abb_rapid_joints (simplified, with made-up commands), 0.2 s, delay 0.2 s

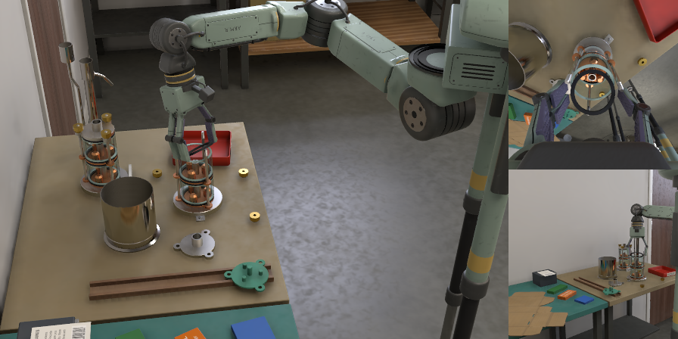R joints 48 98 -85 92 -68 99 -106, 716 17 157, -21 11 -97, -46 -89 0, 83. Torso joints 580. Base. Camera 267 1300 1026, 20 -80 -57, -97 -24 0
MoveAbsJ [47.7,98.1,-85.1,92.2,-68.3,98.6,-105.7], v10, fine, tool0;
g_MoveTo 82.8;
Set_torso [579.7];
Set_base [0.0,0.0,0.0];

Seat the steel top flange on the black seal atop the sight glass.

MoveAbsJ [47.9,97.9,-85.0,92.1,-68.1,98.5,-106.0], v10, fine, tool0;
g_MoveTo 69.8;
Set_base [0.1,0.0,0.0];
